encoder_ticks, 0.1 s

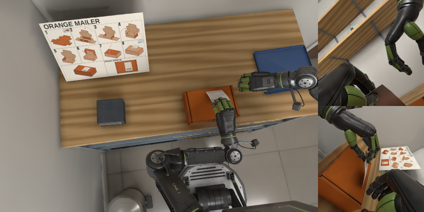R joints 77 36 -71 85 103 -58 -52, 554 -63 153, 24 16 -96, 1 99 17, 28, tips 15 26 125, 21 69 126, 4 68 125, -12 69 122, -27 71 110. L joints 57 28 -92 120 138 96 -90, 506 51 152, 86 4 -50, -50 -3 -86, 0, tips 16 -44 123, 21 -54 125, 4 -55 125, -12 -52 121, -28 -53 109. Torso joints 436. Base. Camera 302 352 1026, 24 -4 -97, -11 -99 1
2922,2460,1240,3014,3221,1393,1454,28,15,26,125,21,69,126,4,68,125,-12,69,122,-27,71,110,2692,2366,996,3415,3623,3137,1026,0,16,-44,123,21,-54,125,4,-55,125,-12,-52,121,-28,-53,109,436,0,0,2048

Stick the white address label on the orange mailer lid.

2925,2443,1234,3008,3213,1391,1467,28,15,26,125,21,69,126,4,68,125,-12,69,122,-27,71,110,2679,2365,986,3415,3604,3142,1032,0,17,-53,119,20,-46,122,4,-51,123,-12,-52,121,-28,-53,109,436,0,0,2048
